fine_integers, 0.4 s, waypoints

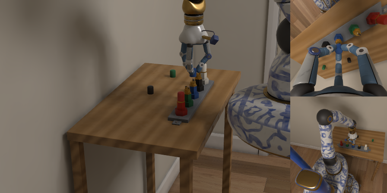R 376 -106 110, 0 0 -100, 87 48 0, 14, tips 0 -14 145, 13 8 145, -13 8 145. Base. Camera -12 1306 625, 34 -86 -38, -93 -35 -3
37554,-10607,11014,15937,27034,-27,1423,0,-1440,14537,1332,770,14507,-1349,776,14491,0,0,0

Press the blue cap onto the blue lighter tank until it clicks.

37500,-10751,10496,15938,27052,-13,1283,0,865,13155,-1525,-924,12251,1501,-900,12296,4,14,3
